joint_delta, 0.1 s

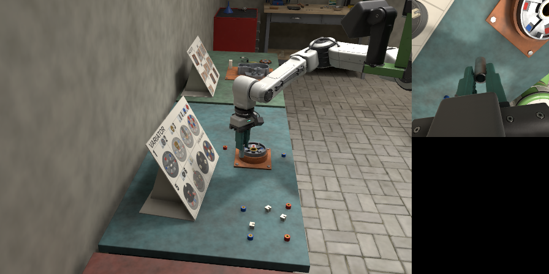R joints 36 86 -106 108 81 -76 94, 838 89 136, 0 0 -100, -34 -94 0, 19. Torso joints 540. Base. Camera 362 1235 799, 43 -78 -46, -87 -49 1

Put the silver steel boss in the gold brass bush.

R572510493506507508432481 B500500500
